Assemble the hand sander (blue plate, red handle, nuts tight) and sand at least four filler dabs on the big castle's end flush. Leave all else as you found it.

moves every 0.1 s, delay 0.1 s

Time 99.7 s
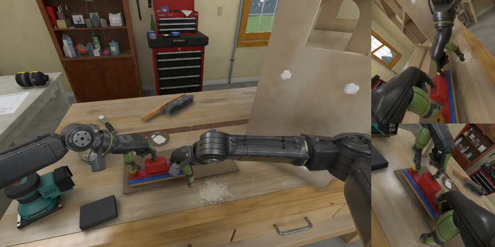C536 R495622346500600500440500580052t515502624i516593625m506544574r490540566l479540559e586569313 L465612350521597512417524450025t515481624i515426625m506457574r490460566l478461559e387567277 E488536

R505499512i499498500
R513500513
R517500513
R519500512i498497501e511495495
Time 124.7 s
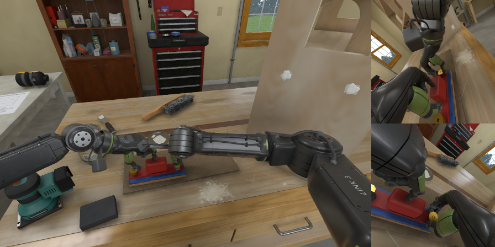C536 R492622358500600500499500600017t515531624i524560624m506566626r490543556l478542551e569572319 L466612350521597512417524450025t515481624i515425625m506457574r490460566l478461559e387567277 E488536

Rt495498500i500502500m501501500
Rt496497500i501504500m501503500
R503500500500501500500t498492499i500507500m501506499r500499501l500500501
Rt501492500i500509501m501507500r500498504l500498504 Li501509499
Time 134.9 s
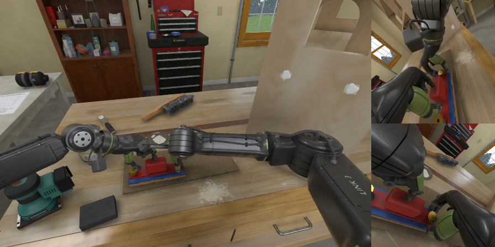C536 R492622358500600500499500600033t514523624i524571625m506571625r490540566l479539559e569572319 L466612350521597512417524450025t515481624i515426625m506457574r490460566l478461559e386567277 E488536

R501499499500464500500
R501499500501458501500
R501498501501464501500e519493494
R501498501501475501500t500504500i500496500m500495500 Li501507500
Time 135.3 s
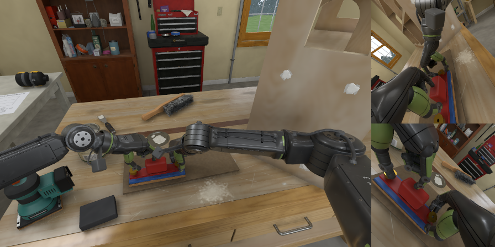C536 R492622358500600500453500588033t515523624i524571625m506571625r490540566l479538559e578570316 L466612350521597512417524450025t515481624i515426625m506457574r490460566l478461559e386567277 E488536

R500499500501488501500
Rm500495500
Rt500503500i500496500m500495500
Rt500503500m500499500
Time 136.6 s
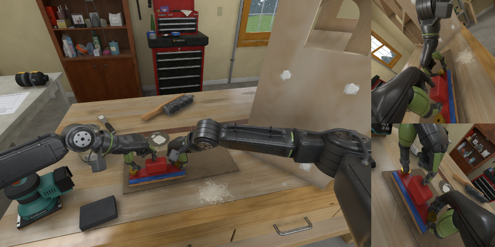C536 R492622358500600501434499575019t515530624i524563625m506564625r490540562l479540555e582568315 L465612350521597512417524450025t515481624i515426626m506457574r490460566l478461559e386567277 E488536

R500499499499515499500t503527490r500500497l500500498
R499500499500524499500t504529488i498486495m499484493l500500498
R499500500500530500500t506531488i497485495m499483493r500501497l500501498e483502506
R500500500499532500500t509531487i497486495
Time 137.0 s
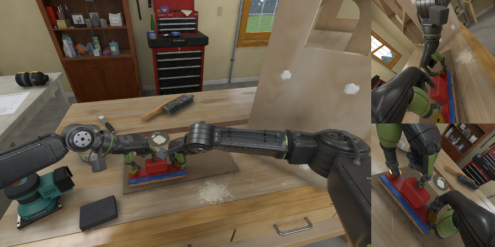C536 R492622358500600500457500590018t510530623i524562624m506564625r490540559l479540553e579570316 L465612350521597512417524450025t515481624i515426626m506457574r490460566l478461559e386567277 E488536

R500500500499531499500t512531487l500501499
R501500500500525499500t515531487m499482492r499501499l500501499
R501500500500517500500
R501500499499509500500t519530487r500501499
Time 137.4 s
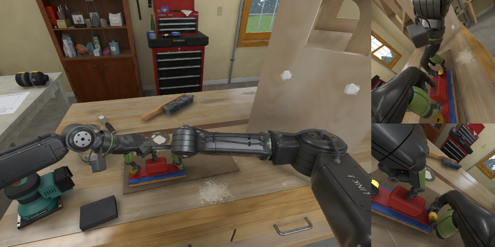C536 R492622358500600501495499600016t504531622i524560624m508565625r490542557l478542551e571571319 L466612350521597512417524450025t515481624i515425626m506457574r490460566l478461559e387567277 E488536

R501500499t521531487m497481491r500501499 Li500507499
hold
Rt523531487
Rt514521494i498492497m499487495
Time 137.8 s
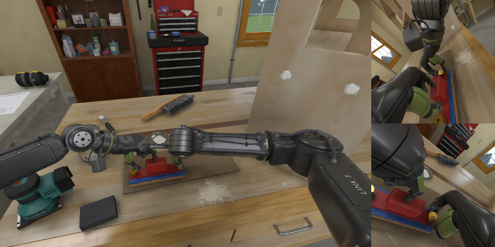C536 R492622358500600500500500600016t504531622i524560624m506565625r490543556l478542551e569571319 L466612350521597512417524450025t515481624i515426625m506457574r490460566l478461559e386567277 E488536

Rt503505499i500498499m501497499
Rt499499500i500501500m501501500
Rt500497500i500503500m501504500
R501500499500501500500t502492500i500507500m500506500r500499501l500500501
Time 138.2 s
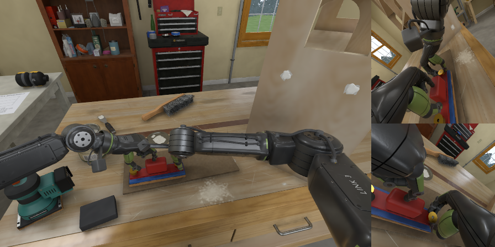C536 R492622358500600500500500600019t503530623i524562624m507566626r490543556l478542551e569571319 L466612350521597512417524450025t515481624i515426625m506457574r490460566l478461559e387567277 E488536

Rt507491501i500509501m500507500r500499504l500498504
Rt509494502i499509501m499506500l500499503 Li501507499
Rt508498501i499503501m499505500r500499507l501498505
Rt505501501m500499500l500500503
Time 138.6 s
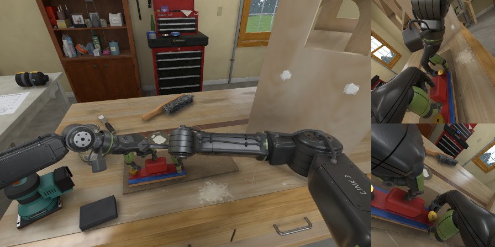C536 R492622358500600500501500600036t511521624i524572625m506574625r490541560l478541554e569572319 L466612350521597512417524450025t515481624i515426625m506457574r490460566l478461559e386567277 E488536

Rm500497500r500499505l500500503 Li501507500
Rr500500502l500500502
Rr500500502
hold
Rt501498500i500502500m500502500l501500501
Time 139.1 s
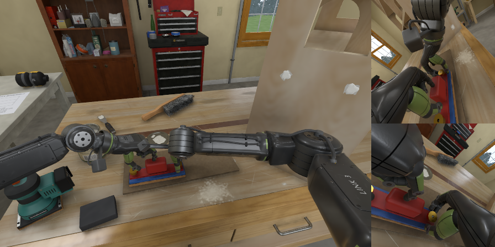C536 R492622358500600500501500600033t514523625i523571626m506571625r490540566l478540558e569572319 L466612350521597512417524450025t515481624i515426625m506457574r490460566l478461559e387567277 E488536

hold
hold
Rt500499500l500499501
R500497500500497500500t500498500i500502500m500501500 L498510497t500508500i501498500
R499491499502489501500 L498505497t500517500i501486501
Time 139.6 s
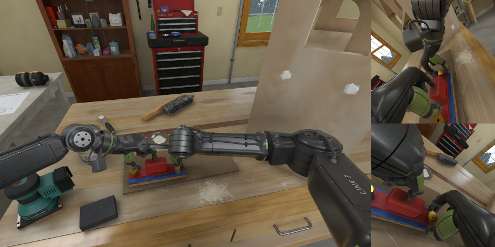C536 R492622358500600500500500600037t515521625i523573626m506573625r490540566l479539559e569572319 L466612350521597512417524450025t515481624i515426625m506457574r490460566l478461559e386567277 E488536

R499484499503479502500m500501500 L498499498498498503500i501483501
R500476498504467504500e530486493 L497491498497493503500i501482500
R499472497505461505500e535485490 L495485499496486504500i500491499
R497477495505462505500e526489491 L491489499495477506500i499498499
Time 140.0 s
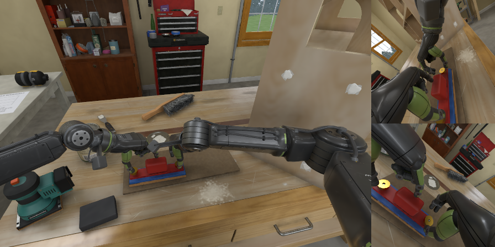C536 R492615357496600503463495593040t515519625i523575626m506574625r490540566l478539560e577568316 L464610349517598510420520443051t514498625i516407626m506457574r490460566l478461559e386565276 E488536

R494484495505464505500e518493493 L488496499493471506500i499502500e500482501
R491491495505465504500 L486500500493468505500e503495502
R488496496504465504500 L486501501493467505500e505496506
R487499496504466504500 L487504501494470505500e507495508
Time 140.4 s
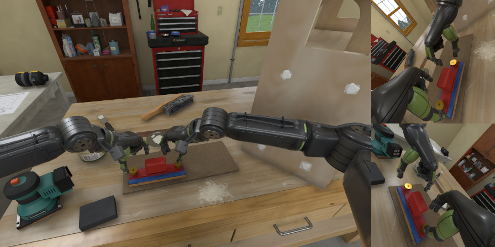C536 R488609356488599505421487559040t515519625i523575626m506574625r490540566l478539560e585564314 L458609350506600506450508414051t514498624i515408626m506457574r490460566l478461559e385558276 E488536

R488501496505466505500 L491512500495477504500e508500508
R489503496505470504500e494508501 L495518500497486502500e507506507
R493508497503482502500e489513503 L498522499499494501500
R496511497501492501500 L499520498
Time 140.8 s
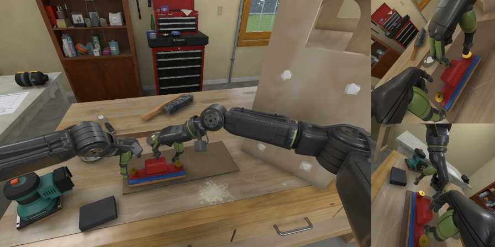C536 R482611354480598503404480517040t515519625i523575626m506574625r490540566l478539560e582566314 L454615350501600500477500403051t514498624i515408626m506457574r490460566l478461559e388558279 E488536

R500510497 L500513498
R501509498 L500507499500500500500
R501509498m500501501
hold
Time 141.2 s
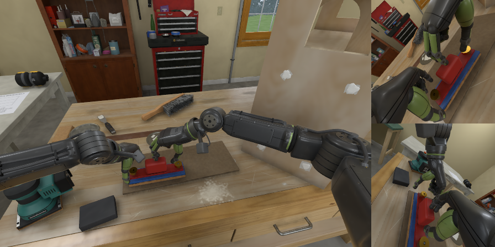C536 R481612355477597503404477513040t515519625i523575625m506574624r490540566l478539560e581570315 L454620350500600500478500403051t514498624i515408626m506457574r490460566l478461559e388561280 E488536

Ri501499500
hold
Rm500502502
hold
L494500493
L487501484
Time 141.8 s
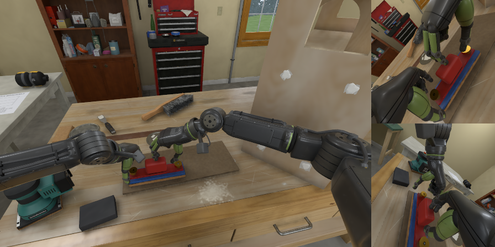C536 R481612355477597503404477513040t515519625i524574625m506574624r490540566l478539560e581570315 L454620350500600500477500403051t515498624i515408626m506457574r490460566l478461559e388561280 E488536

L490501480
Rm500503502 L500500482
L508499485
Rm500504503 L512499487
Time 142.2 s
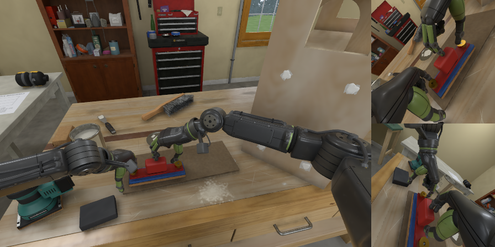C536 R481612355477597503404477513040t515519625i524574625m506573624r490540566l478539560e582570315 L451621343500600500478501402053t514498624i514404625m506457574r490460566l478461559e384562275 E488536

L511499487i501507501
L507499486i501510501e500498500
Ri499499500 L500500486i501511501e498498497
Rm499504503 L494500489i500511501e495498494
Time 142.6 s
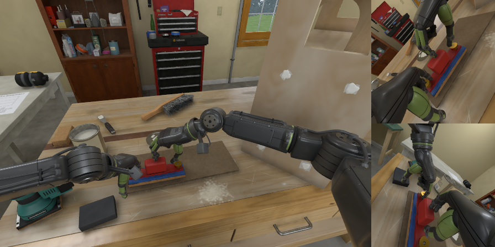C536 R481612355477597504404476513040t515519625i524574625m507574625r490540566l478539560e581570315 L455621337500600500477500403052t515498624i516405625m506457574r490460566l478461559e383562275 E488536

L489500494
Ri500501500 L487500499i499499500
L487499504i499496500
L487499508i499495500
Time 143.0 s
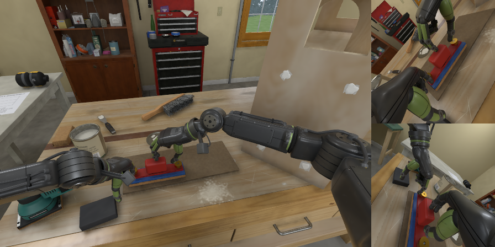C536 R481612355477597504404477513040t515519625i523574625m506574625r490540566l478539560e581570315 L451621336500600500477500403048t515498624i516414626m506457574r490460566l478461559e381561272 E488536

Rm500504502 L489499512i499493499
Rm501504502 L493499514i499492499
R500509497499499497500 L499499514i499489499
L505499512i499487498
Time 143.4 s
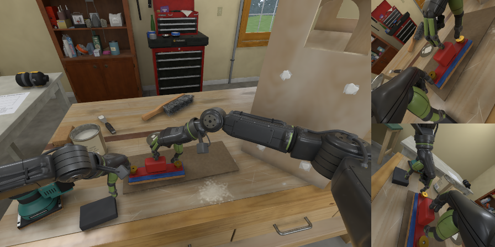C536 R482612355477597504404477513041t515519625i524575625m505575625r490540566l478539560e581570315 L447621340500600500478500403046t515498624i515417626m506457574r490460566l478461559e380561271 E488536

L512499507i500485498
L518499502i502486498
Rm502505503 L521498496
L519498490i505499501
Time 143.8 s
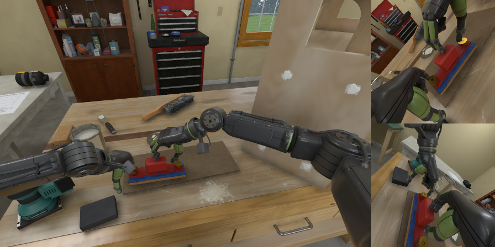C536 R482612355477597504404477513040t515519625i524575625m506574625r490540566l478539560e582570315 L451621342500600500479500402056t515498624i512398623m506457574r490460566l478461559e383562273 E488536

L513499486i504506502
L507500485i503509502
L500500488i500508501
L495500490i499506501e494496494
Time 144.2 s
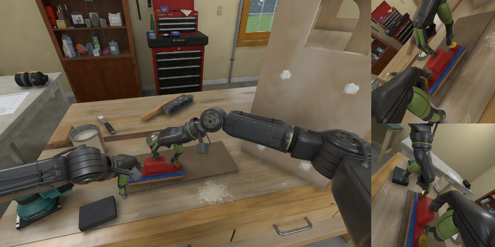C536 R481612355477597504404477513041t515519625i524575625m507576626r490540566l478539560e581570315 L455621337500600500478500403053t515498624i517403625m506457574r490460566l478461559e383562275 E488536

L490500494
Rm501502502 L487499498
L487499503
Rm500502502 L487499507i499500500
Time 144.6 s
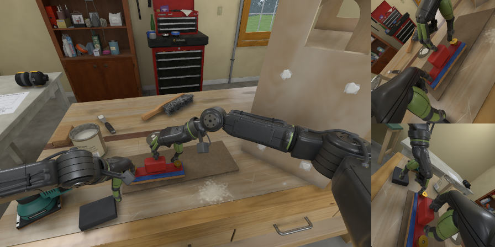C536 R481612355477597504404477513041t515519625i524575625m507575626r490540566l478539560e581570315 L451621335500600500477500403051t515498624i516409626m506457574r490460566l478461559e381561271 E488536

L489499511
L492499514i498496499
Rm501502501 L498500514i498492499
Rm501501501 L505500512i499489498
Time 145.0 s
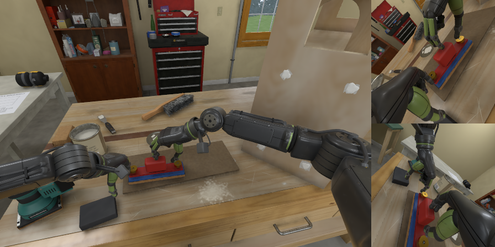C536 R481612355477597504404477513041t515519625i524575625m506575626r490540566l478539560e581570315 L447621340500600500477500403047t515498624i515417626m506457574r490460566l478461559e380561271 E488536

L512500507i500487498
L517499502i501486498
L521499496i503487499
L523498491
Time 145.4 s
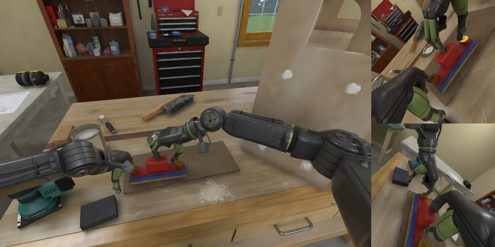C536 R482612355477597504404477513039t515519625i524573625m506573625r490540566l478539560e582570315 L450621342500600500479500402053t515498624i511403624m506457574r490460566l478461559e383561273 E488536

L517498487i506502501
L509499485i505509503
Rm500502502 L501500486i503512503
L495500489i500511502
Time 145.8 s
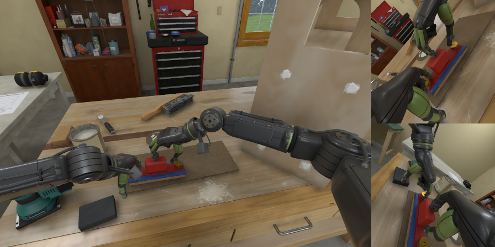C536 R481612355477597504404477512041t515519625i524576626m507575625r490540566l478539560e581570315 L455621337500600500478500403055t515498624i517401624m506457574r490460566l478461559e383562275 E488536

L490500493i499506501
Ri500499500 L487500498i498502500e492496491
Ri500499500 L487500503i498500500
L488499508
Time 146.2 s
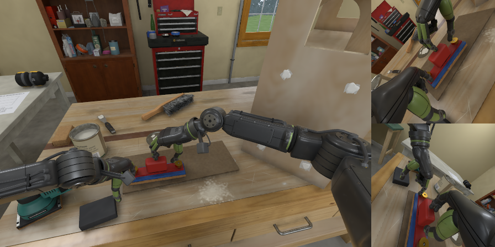C536 R481612355477597504404477512041t515519625i524575625m507575625r490540566l478539560e581570315 L450621336500600500477500403051t515498624i516409626m506457574r490460566l478461559e381561272 E488536

Rm500501503 L490499511
Ri500498500 L493499514i498496499
L499499513i498494499
Ri501500500m500502502 L506499510i499492499
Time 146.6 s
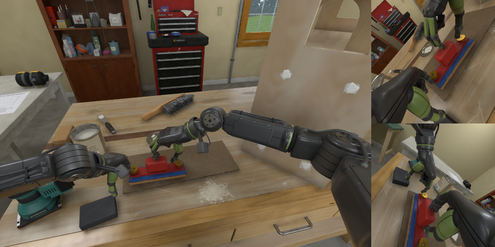C536 R481612355477597504404477512040t515519625i524574625m506574625r490540566l478539560e581570315 L447621340500600500478500403048t515498624i514413626m506457574r490460566l478461559e380561271 E488536

Ri500501500 L512499506i500492499
Rm500504502 L516499502i501493499
L518499503i503495499
L519499507i505500500
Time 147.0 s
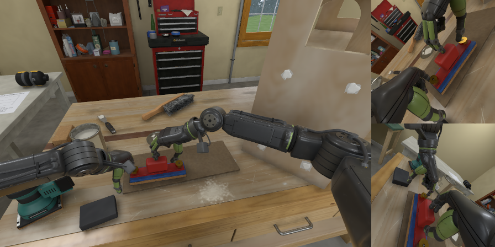C536 R481612355477597504404477512039t515519625i524574625m506573625r490540566l478539560e582570315 L451621343500600500479500402054t515498624i511402624m506457574r490460566l478461559e383561274 E488536

L513499513i505504501
Rm499504503 L502499518i502504501e511497511
Rm499503502 L497499515i499504501
L497499506
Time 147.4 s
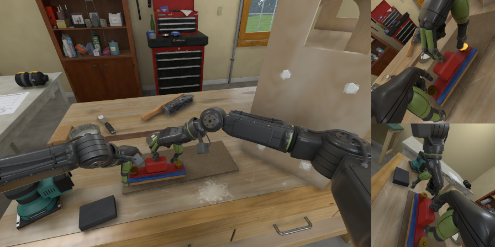C536 R481612355477597504404477512041t515519625i524575625m506575626r490540566l478539560e581570315 L454621349500600500478500403052t515498624i516406625m506457574r490460566l478461559e387562279 E488536

hold
hold
L494499493
Rm500503502 L489500487
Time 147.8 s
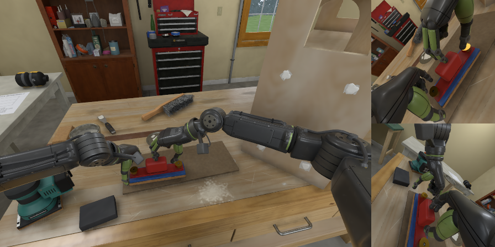C536 R481612355477597504404477512041t515519625i524575625m506575625r490540566l478539560e581570315 L453621349500600500477500403051t515498624i515408625m506457574r490460566l478461559e388561279 E488536

L494500484
L503499484
L509499487
L512499487i501505501
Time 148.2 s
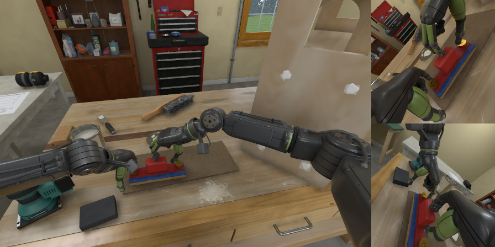C536 R481612355477597504404477512040t515519625i524574625m506574625r490540566l478539560e581570315 L452621343500600500478500402054t515498624i514402624m506457574r490460566l478461559e384561275 E488536

L511499486i502509502
L505499485i501512502
L498500487i500512502
Ri500499500 L492500490i499509501
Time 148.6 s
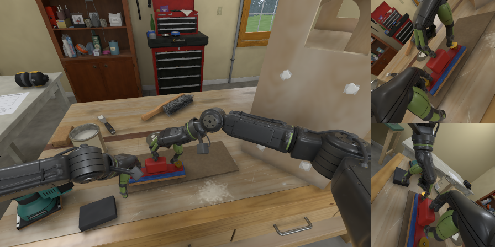C536 R481612355477597504404477512041t515519625i524575625m506575625r490540566l478539560e581570315 L455621338500600500477500403051t515498624i516408626m506457574r490460566l478461559e384562275 E488536

Rm500502503 L489500495i499500500
L487500500i500496499
Ri500499500 L487500505
L487499510i499495499e498494498
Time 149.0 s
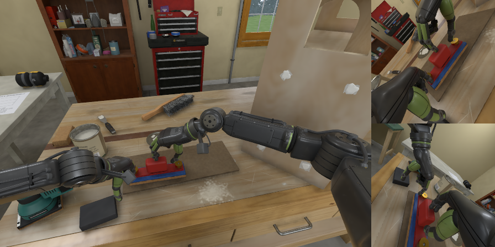C536 R481612355477597504404477512040t515519625i524574625m506575626r490540566l478539560e581570315 L451622337501600500477500403048t515498624i516413626m506457574r490460566l478461559e381562272 E488536

L490499513i498493499e500495501
Rm501502502 L494500515i498491499
Ri500501500 L501500513i499488499
Rm501502501 L508499510i500487499
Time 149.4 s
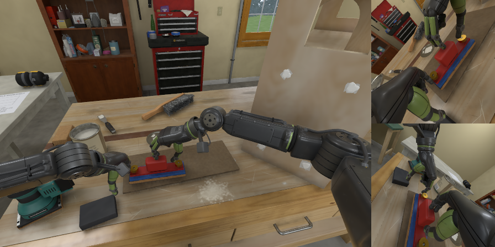C536 R481611355477597504404477513040t515519625i524574625m506574626r490540566l478539560e581570315 L447621342500600500478500402048t515498624i514414626m506457574r490460566l478461559e381560272 E488536

L514499505i501489499
L517498500i502494499
Rm501503502 L518498494i503499500
L516499489i504504501
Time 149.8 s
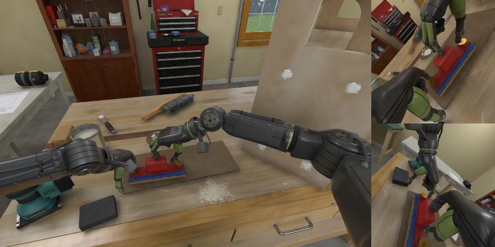C536 R481612355477597504404477513041t515519625i524575625m506574625r490540566l478539560e581570315 L451621343500600500478500402056t515498624i513399624m506457574r490460566l478461559e384561275 E488536

Ri500499500 L512499486i504507502
L505499486i502510502
L498499488i500510501
Ri500498500m500501502 L494499491i499507501
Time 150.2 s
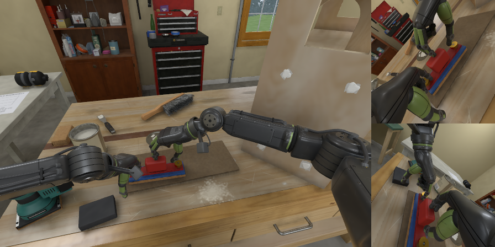C536 R481612355477597504404477513041t515519625i524575626m507576625r490540566l478539560e581570315 L455621338500600500478500403052t515498624i517405625m506457574r490460566l478461559e384561275 E488536

L490500495i499502500
Rm500501502 L487500499
Rm500501502 L487499505
L487499509i499498500e499496498
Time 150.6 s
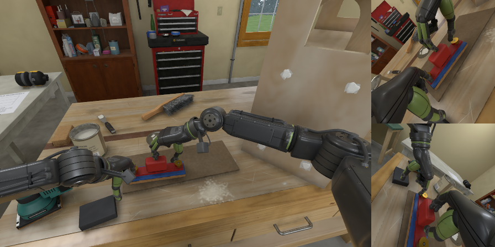C536 R481611355477597504404477513041t515519625i524575626m506575625r490540566l478539560e581570315 L451621337500600500477500403050t515498624i516411626m506457574r490460566l478461559e381561272 E488536

L490499512i498495500e501496501
Rm501500502 L494500514i497492499e504497505
L502500513i498490499
Ri500501500 L509499510i499489499
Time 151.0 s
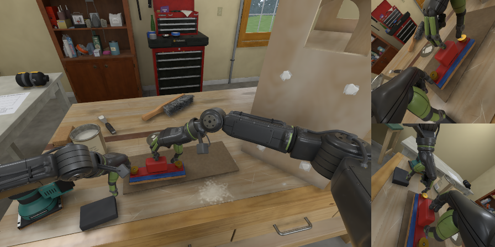C536 R481612355477597504404477513040t515519625i524573625m506574626r490540566l478539560e581570315 L447622342500600500478500403048t515498624i514414626m506457574r490460566l478461559e381561272 E488536

L513499505i501490499
L517499499
Rm500502502 L518499494i504498499
L517499490i505503501
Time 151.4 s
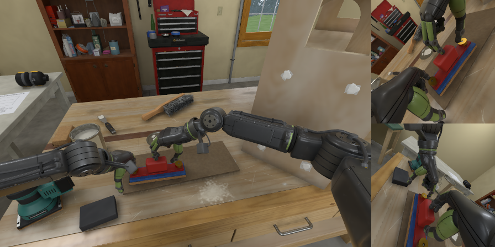C536 R481612355477597504404477513040t515519625i524574625m507574625r490540566l478539560e581570315 L451622343500600500478500402055t515498624i512399624m506457574r490460566l478461559e384561275 E488536

L514499487i504507502
Rm500502501 L510499487i503510502
L502499487i501509501
L495499488i499504500
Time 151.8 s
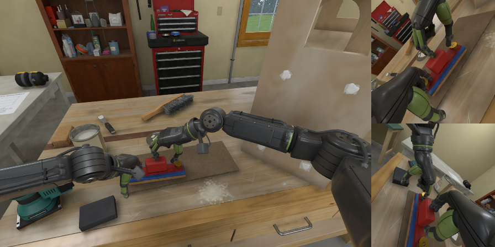C536 R481612355477597504404477512041t515519625i524574625m506576625r490540566l478539560e581570315 L456622338500600500478500403052t515498624i517406625m506457574r490460566l478461559e385562276 E488536

Rm501500501 L487500494
L483500500
L481499504
Rm500499501 L481499507i499498500
